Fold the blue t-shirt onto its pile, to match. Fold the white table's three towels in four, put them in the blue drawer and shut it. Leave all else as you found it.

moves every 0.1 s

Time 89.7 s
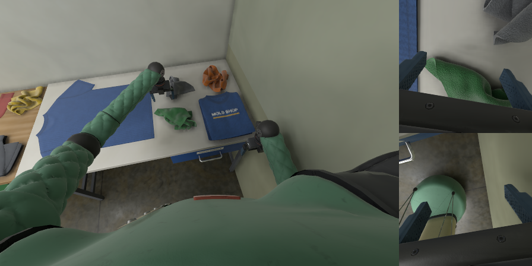C560 R570699334500600500598500521110e607673216 L442698423500600500598500521110e389639308 E489560

R499498499 L499498499
L499498499 E510498
E534493
R500499499 E568486
E600479
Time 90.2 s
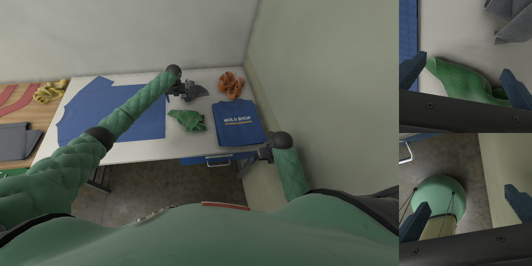C558 R586699320500600500600500505110e603673198 L474698430500600500600500504110e403640325 E498558

E622475
E629474
E617476
E590482
hold
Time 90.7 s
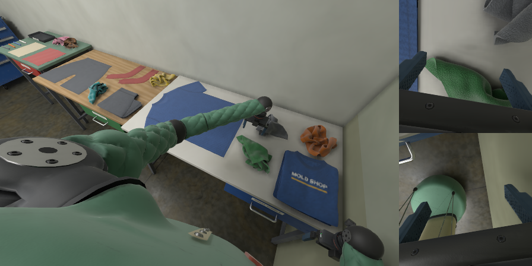C551 R622702256500600500585500448110e568676145 L590701409500600500585500448110e472642361 E532551

hold
hold
hold
hold
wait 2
R497491502 L497489499
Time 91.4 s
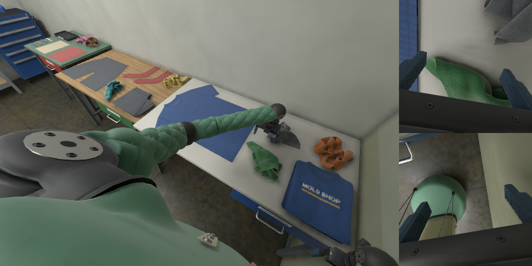C551 R623702249500600500583500444110e563676142 L599701404500600500583500444110e479642362 E535550

R496483506 L495478500
R494473511 L490466501
R492467516500500499486 L484461503500500499486
R490467524502500498500 L475464506502500498500
R489472530503500498483e519508529 L467472510503500498481
